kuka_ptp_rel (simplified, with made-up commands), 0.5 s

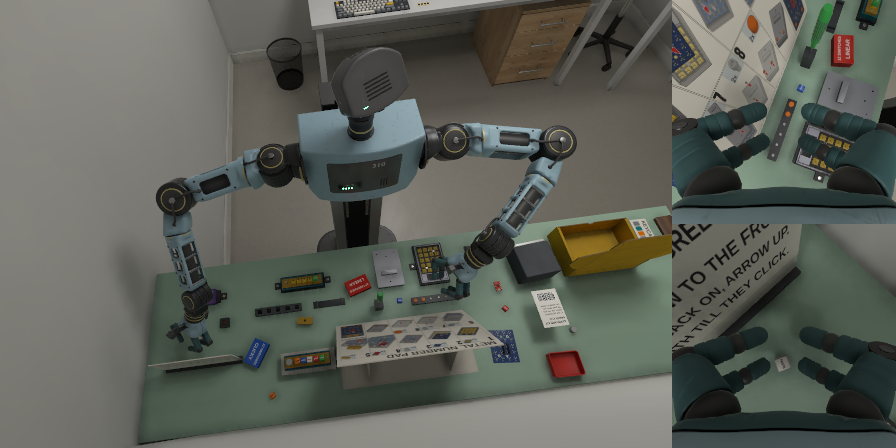R joints 80 86 -125 88 -146 30 2, 425 -621 847, 44 -41 -80, -69 -73 0, 27, tips 19 -22 109, 19 21 109, -19 22 109, -19 -22 109. L joints 56 86 -76 131 -84 43 -125, 382 184 989, 20 -58 -79, -94 -33 0, 29, tips 19 22 109, 19 -23 109, -19 -22 109, -19 23 109. Torso joints 772. Base. Camera 677 -94 2055, -46 0 -89, 12 99 -6

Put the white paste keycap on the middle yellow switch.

R: PTP_REL {A1 -0.46, A2 1.32, A3 -0.29, A4 -1.20, A5 0.38, A6 -7.83, A7 -8.20}
